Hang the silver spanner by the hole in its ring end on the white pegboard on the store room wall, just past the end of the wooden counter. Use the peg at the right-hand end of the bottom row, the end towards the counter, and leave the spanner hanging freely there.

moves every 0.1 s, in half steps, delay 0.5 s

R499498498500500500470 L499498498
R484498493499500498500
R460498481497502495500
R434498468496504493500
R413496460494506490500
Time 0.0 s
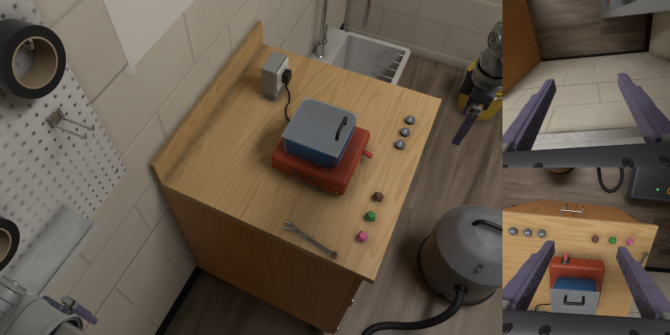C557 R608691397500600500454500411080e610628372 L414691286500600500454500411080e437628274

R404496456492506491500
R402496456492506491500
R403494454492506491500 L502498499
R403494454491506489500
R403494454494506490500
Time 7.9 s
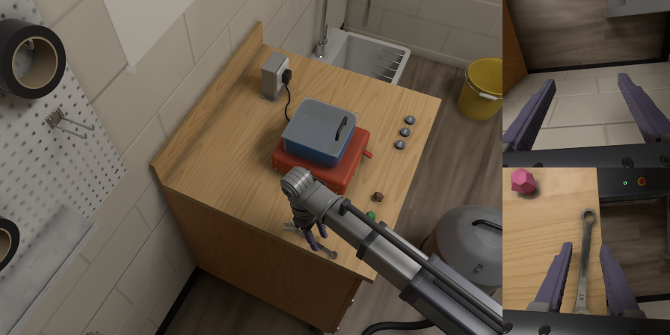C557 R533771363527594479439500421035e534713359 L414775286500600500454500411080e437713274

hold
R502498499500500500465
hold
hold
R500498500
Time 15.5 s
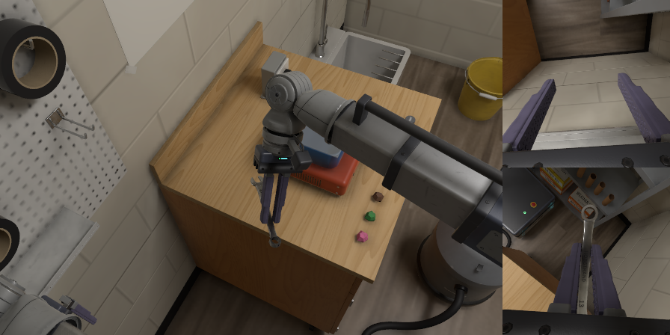C557 R496679336480582446404472492012e528627353 L414690286500600500454500411080e437627274

R439474502486536508500
R444474506486536508500
R443474509486534508500
R445474513487534510500
R447474516487536510500
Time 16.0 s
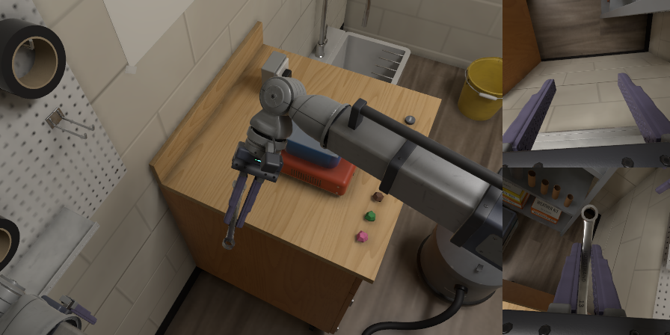C557 R479673334457573446410466526012e525627351 L414690286500600500454500411080e437627274

R452474520486536508500
R452474525486534508500
R456474527486534508500
R458474531486536508500
R462476531489534509500
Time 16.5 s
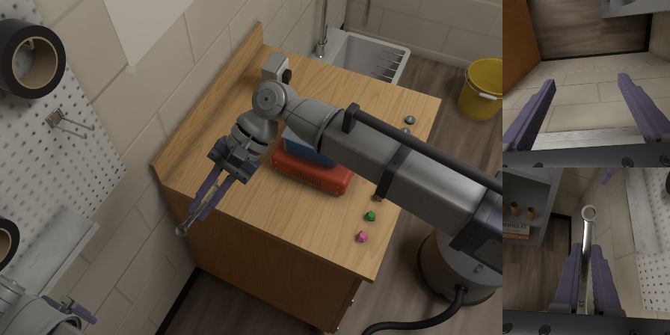C557 R464667337436563455426466558012e523627349 L414690286500600500454500411080e437627274

R465476531489534509500
R468476537486536508500
R471478539486536508500
R475480542486534508500
R478480542486534508500
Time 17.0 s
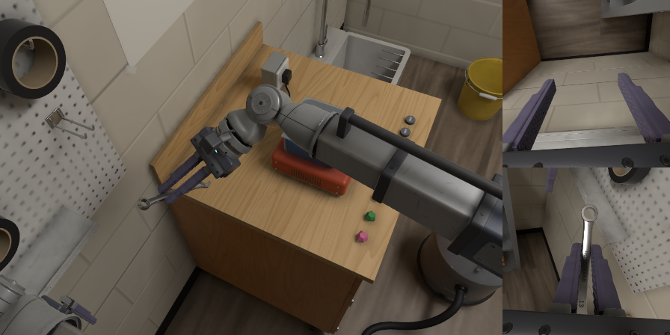C557 R451661344420553471451471582012e521627347 L414690286500600500454500411080e437627274

R481480543486534508500
R484482541488534507500
R490484543488536507500
R493486545488536507500
R498488545488534507500
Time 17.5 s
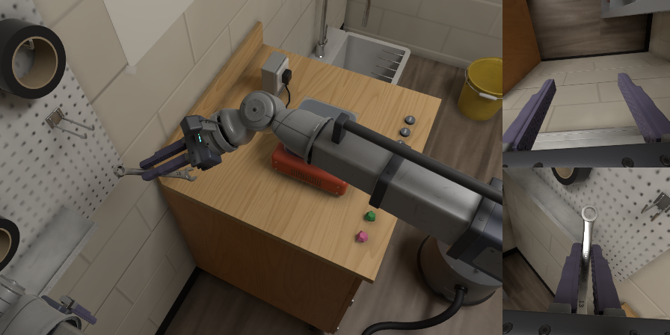C557 R443656355411545492482480596012e519627345 L414690286500600500454500411080e437627274

R499488544488532507500
R503490533490526506500
R505494520493518504500
R503496510497510502500
hold
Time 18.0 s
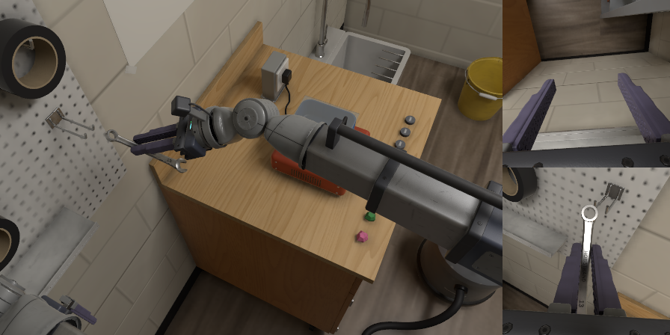C557 R439652367410539517515492599012e516627342 L414690286500600500454500411080e437627274

hold
hold
R494498494
R486498492
R481498490
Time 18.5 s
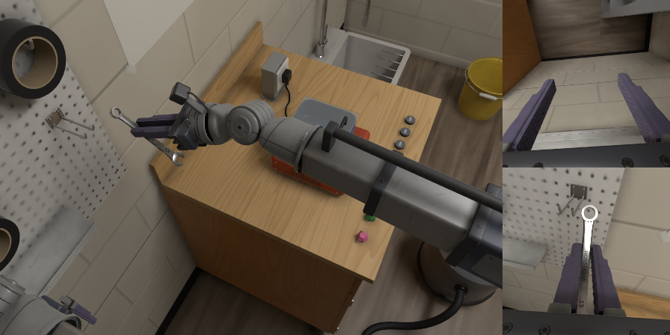C557 R439651374412537530532500595012e515627341 L414690286500600500454500411080e437627274

R478498489
R477498488
R478500489499500498500
R479502491
R480504493498500497500
R484508495498500497500
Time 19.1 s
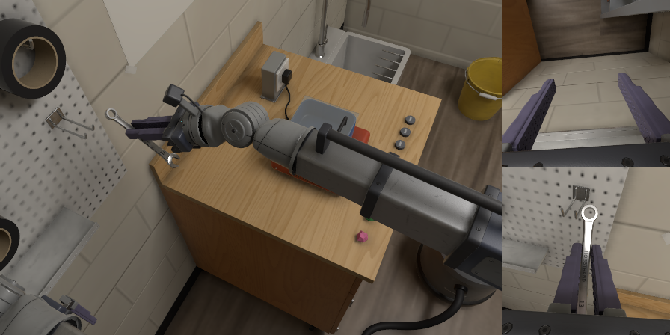C557 R436651372412538529532500595012e511627340 L414690286500600500454500411080e437627274

R486510496499500494500
R492510498499498494500
R496512500498500492500
R497512504498500492500
R497512502498500492500
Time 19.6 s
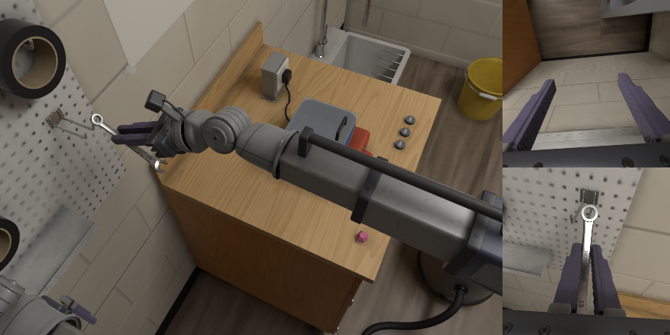C557 R429652370413540529532500595012e505627339 L414690286500600500454500411080e437627274

R497512502498500492500
R497512502496500493500
R497514502496500493500
R495512503498500492500
R490512503498500492500
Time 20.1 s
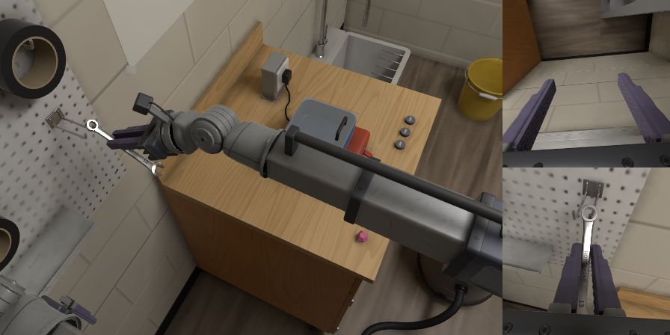C557 R427656370416546528531500595012e501627341 L414690286500600500454500411080e437627274

R489512504498500492500
R487512505498500492500
R482514505498500492500
R479512507498500492500
R479512507498498492500
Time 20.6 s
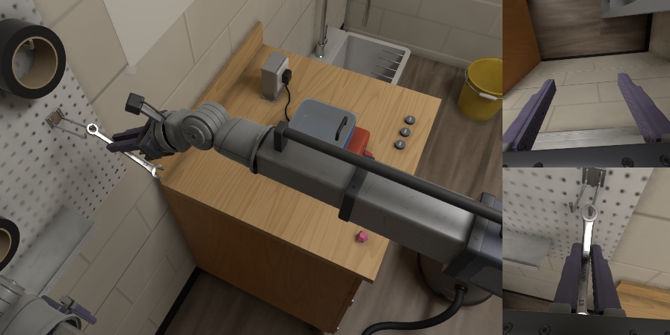C557 R425660371419552527532500595012e497627342 L414690286500600500454500411080e437627274

R479510507498498492500
R477510508
R476508507497500495500
R476508507499500494500
R476508507499500494500
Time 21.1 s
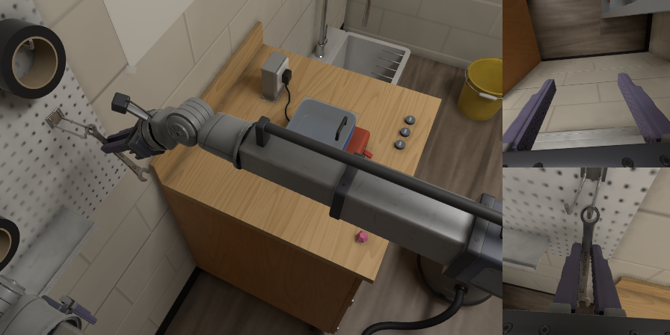C557 R420663373423557526532500595013e490627345 L414690286500600500454500411080e437627274

R480508505
R488506502
hold
hold
R497504499499498498540
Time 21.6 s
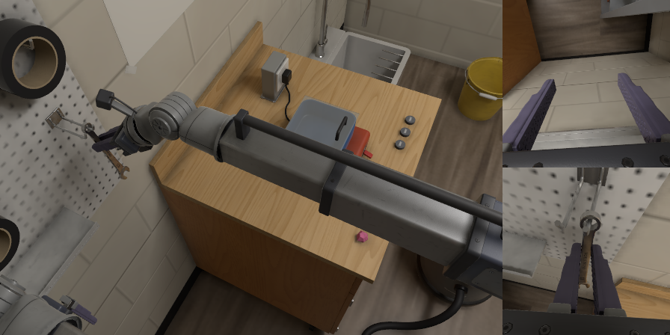C557 R415665376425561526532500595013e483627348 L414690286500600500454500411080e437627274

R497504499499498498540
R497504499501498497540
R497504499500500496540
R497504499498500497540
R496504497498498497540
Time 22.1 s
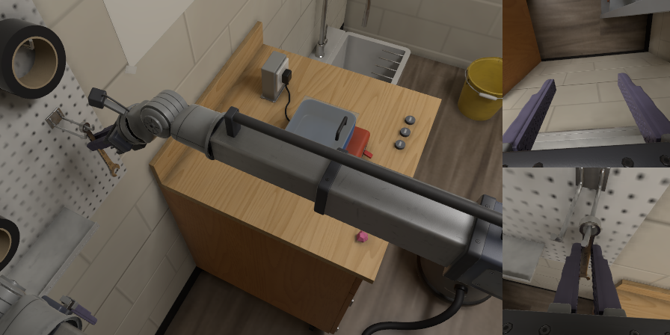C557 R413665377425561525532500595012e482627349 L414690286500600500454500411080e437627274

R497504499501498497540
R498502501501500497540
R503498498500500500540
R503496498500500500540
R503496498500500500537
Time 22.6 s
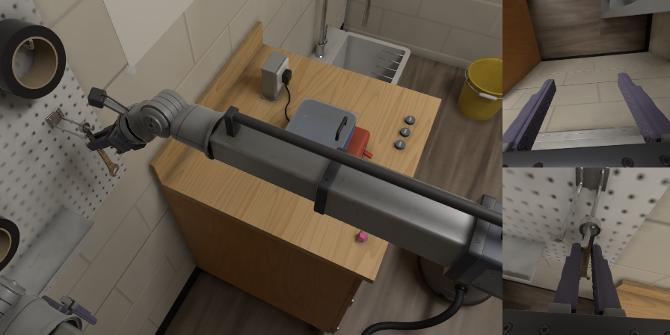C557 R413666376425562524532501595016e481627349 L414690286500600500454500411080e437627274

hold
hold
hold
hold
hold
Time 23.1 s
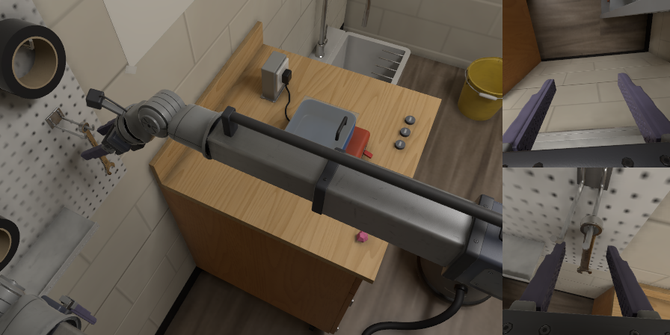C557 R412666376426562525531500595061e481627349 L414690286500600500454500411080e437627274

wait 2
R504496500
R508496498
R511496496
R527498491
R548498484
R573496475
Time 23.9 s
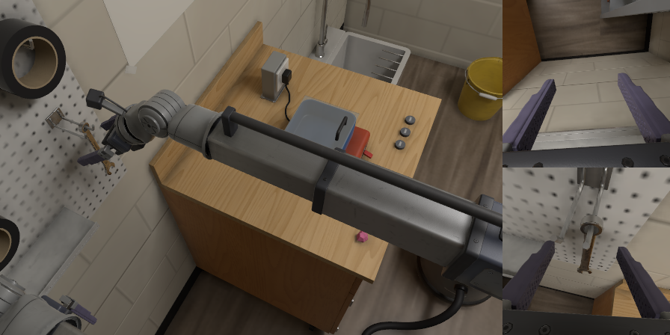C557 R412666376426562525531500595080e481627349 L414690286500600500454500411080e437627274

R591496470
R599496467
R597496468
R581498473
R560498480
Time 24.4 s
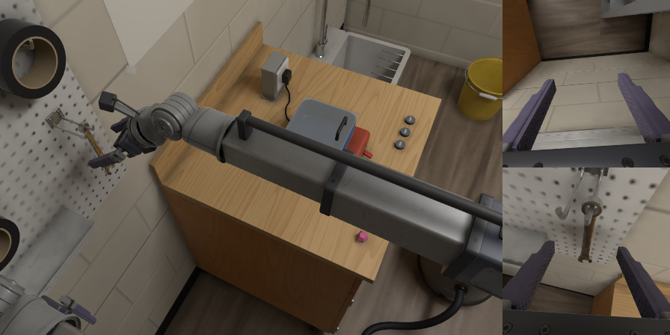C557 R422666373426562524531500595080e491627346 L414690286500600500454500411080e437627274

R531498490
hold
hold
hold
hold
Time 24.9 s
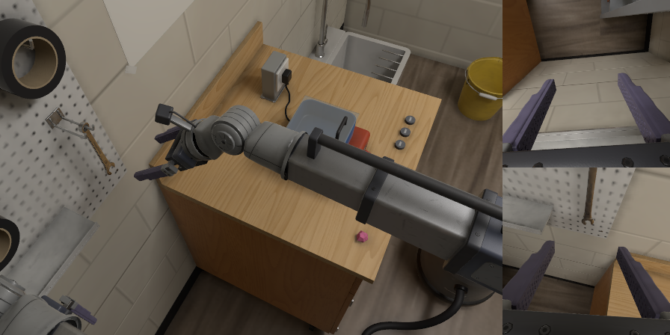C557 R444666366425562525531500595080e512627338 L414690286500600500454500411080e437627274

hold
hold
hold
hold
hold
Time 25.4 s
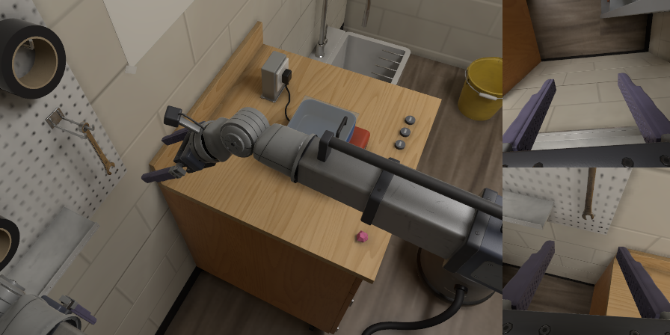C557 R445666366426562525531500595080e513627337 L414690286500600500454500411080e437627274

hold
hold
hold
hold
hold
